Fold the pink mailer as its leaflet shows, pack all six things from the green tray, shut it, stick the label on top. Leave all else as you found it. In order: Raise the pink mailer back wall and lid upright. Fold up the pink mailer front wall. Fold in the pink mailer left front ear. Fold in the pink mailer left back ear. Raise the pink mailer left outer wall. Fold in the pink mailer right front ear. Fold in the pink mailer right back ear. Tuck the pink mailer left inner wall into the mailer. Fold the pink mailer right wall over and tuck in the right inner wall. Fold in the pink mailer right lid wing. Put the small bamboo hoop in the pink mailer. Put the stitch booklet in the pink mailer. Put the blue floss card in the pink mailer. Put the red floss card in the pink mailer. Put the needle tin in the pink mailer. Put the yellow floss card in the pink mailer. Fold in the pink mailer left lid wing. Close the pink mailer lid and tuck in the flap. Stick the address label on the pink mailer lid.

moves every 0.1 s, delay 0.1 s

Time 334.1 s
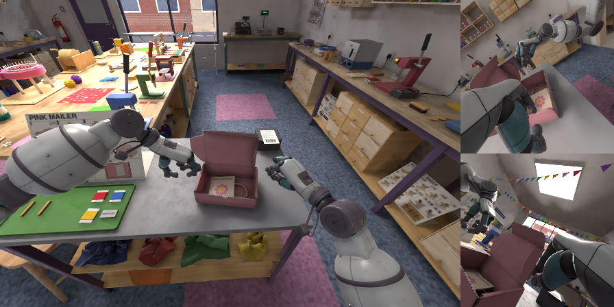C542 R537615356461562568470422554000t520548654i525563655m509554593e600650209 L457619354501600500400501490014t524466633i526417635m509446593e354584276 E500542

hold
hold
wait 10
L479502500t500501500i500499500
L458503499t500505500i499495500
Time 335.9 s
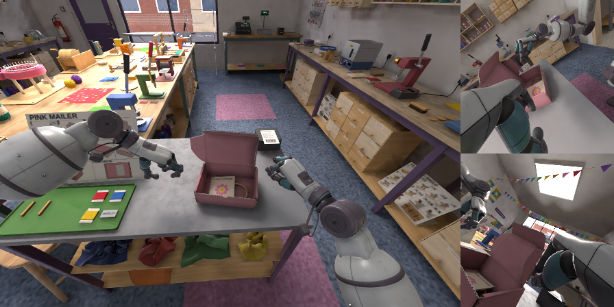C542 R538615356461562568469422554000t520548654i525563655m509554593e600650209 L438620354501600500400501491026t524474634i524409636m509446593e346580266 E500542

L448505499
L447504498500502501500t499501501
L447504498
L448505499
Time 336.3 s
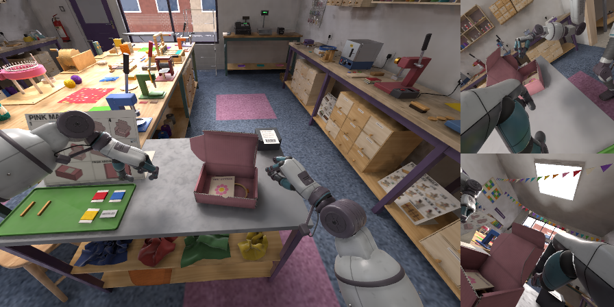C542 R537615356461562568470422554000t520548654i525563655m509554593e600650209 L415622353501600500400501493033t523479638i524405639m509446593e339574256 E500542

L450509500499501500500
L453515501
L462524501e498498495
L471529502e499500497
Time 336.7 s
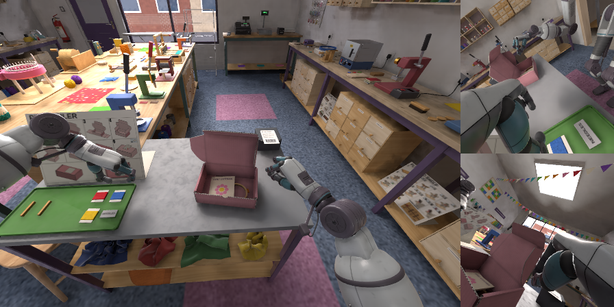C542 R537615356461562568470422554000t520548654i525563655m509554593e600650209 L394626353502600500400502495033t523479638i524405639m509446593e336570250 E500542

L483520501e500502499
L494508500
hold
hold
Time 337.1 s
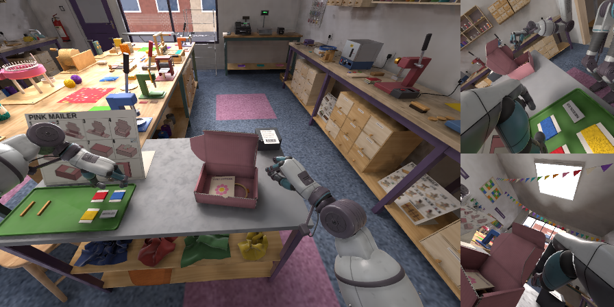C542 R537614356461562568470422554000t520548654i525563655m509554593e600650209 L386634353502600499400502495033t523479638i524405639m509446593e336571248 E500542

L500500500500500501500
hold
hold
hold
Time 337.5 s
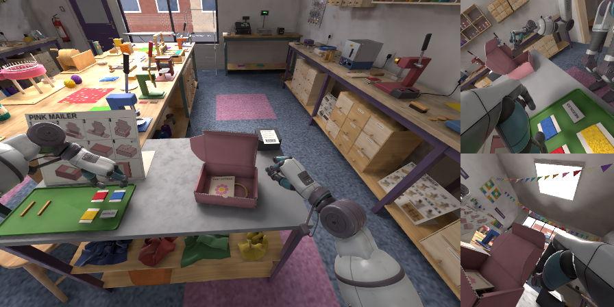C542 R537614356461562568470422554000t520548654i525563655m509554593e600650209 L386634353501600499400501495033t523479638i524405639m509446593e336571249 E500542

hold
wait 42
L500512498t501500499
L500523496500499500500
L500527496500498500500
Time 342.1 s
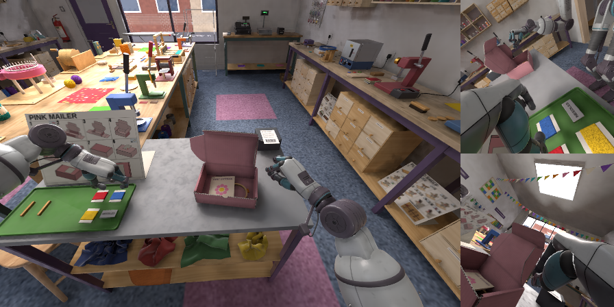C542 R537614356461562568470422554000t520548654i525563655m509554593e600650209 L386637352501600499400501495033t523479638i524405639m509446593e336571249 E500542

L499522498
L500518498
L500513499
L500509500
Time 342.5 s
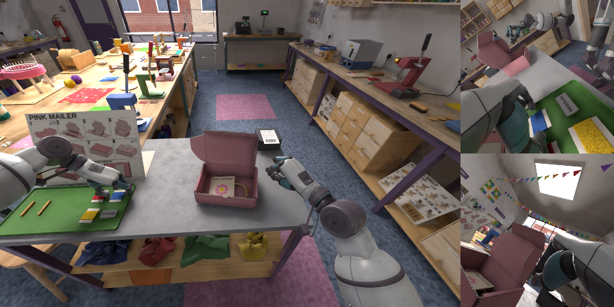C542 R537614356461562568470422554000t520548654i525563655m509554593e600650209 L386645351501600500400501493033t524479637i524405639m509446593e337574247 E500542

L500507500
L500507500
hold
hold
L499504500i499500500
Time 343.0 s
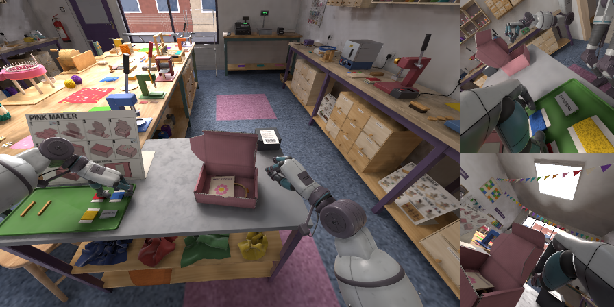C542 R537615356461562568470422554000t520548654i525563655m509554593e600650209 L386646352500600500400500493032t524478637i524405639m509446593e337575248 E500542

L500502500
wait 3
Lt499501501
hold
Li499499501
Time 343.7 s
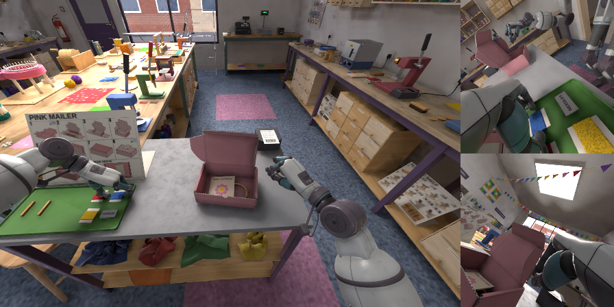C542 R537614356461562568470422554000t520548654i525563655m509554593e600650209 L386646352500600500400500493032t523478638i524406639m509446593e337575248 E500542

hold
hold
hold
Lt500501500i500498500
hold
hold
Lt500501500
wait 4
Li499498500
hold
hold
Lt500502500
hold
hold
Lt500501500
hold
Lt501497496i501501496
Lt501494496i501505496
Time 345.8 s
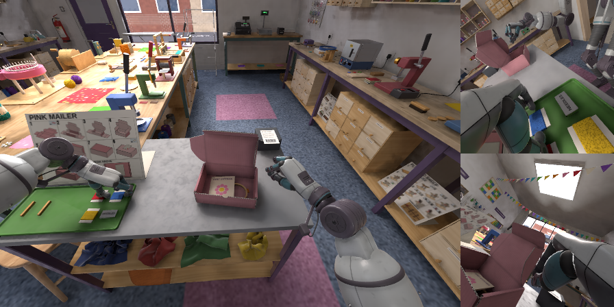C542 R537614356461562568470422554000t520548654i525563655m509554593e600650209 L386646352501600500400501493033t523479637i524405639m509446593e337575248 E500542

L500501500
Lt500496499i501505499
Li501505500
Li501505500
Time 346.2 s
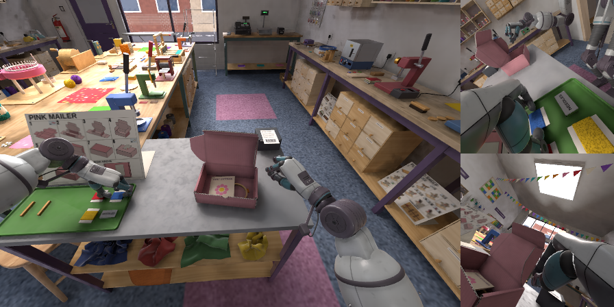C542 R537614356461562568470422554000t520548654i525563655m509554593e600650209 L386647351501600500400501493025t524474633i525410635m509446593e337575247 E500542

Li499500500
L500501500t500497499i500501499m500500498
L500502500t500495499i500503499m500501496
L500503500
